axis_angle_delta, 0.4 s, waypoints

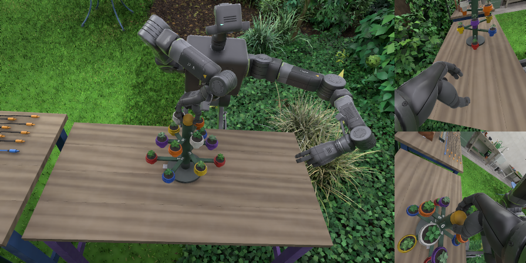R 446 -121 330, 1 -1 -100, -40 -92 0, 34, tips 15 21 124, 24 69 125, 6 71 125, -10 43 56, -22 42 51. L 482 383 181, -37 -17 -91, -43 90 0, 60, tips 15 -9 124, 24 -84 125, 6 -84 125, -10 -40 66, -21 -39 59. Base. Camera 1107 -133 998, -67 5 -74, 0 100 7

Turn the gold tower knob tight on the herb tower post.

right position: -0.2 0.0 0.0; rotation: 0.04 0.14 0.99 3.4; gripper: 2.1; thumb: 0.0 0.1 0.0; index: 0.0 0.0 0.0; middle: 0.0 0.0 0.0; ring: 0.0 0.0 0.0; little: 0.1 -0.1 0.1
left position: 0.0 0.0 0.0; gripper: 5.9; index: 0.0 0.0 0.0; middle: 0.0 0.1 0.0; ring: 0.0 0.0 0.0; little: 0.0 0.0 0.0
base: 0.0 0.0 0.0
